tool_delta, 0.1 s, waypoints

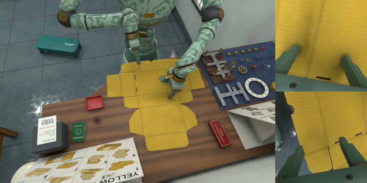R 17 692 537, 22 89 -40, 11 -43 -90, 70. L 181 741 381, -16 99 -2, -12 0 99, 85. Base. Camera 757, 2 90 44, 100 -2 0

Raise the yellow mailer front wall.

R494480534501499500500 L498501511499500500499 B500500500
